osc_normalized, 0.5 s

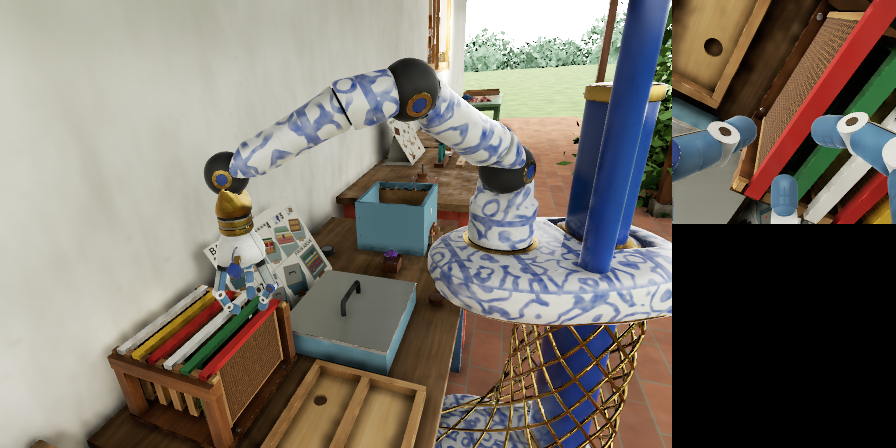R 612 167 249, 2 0 -100, 91 -40 2, 40, tips 0 -28 147, 24 14 147, -24 14 147. Base. Camera 430 785 649, 1 -92 -38, -100 3 -8

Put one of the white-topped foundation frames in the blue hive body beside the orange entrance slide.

[0.000, 0.000, 0.000, 0.000, 0.000, 0.000, 0.44, 0.000, 0.000, 0.000, 0.000, 0.000, 0.000, 0.000, 0.000, 0.000, 0.472, -0.131, -0.006]
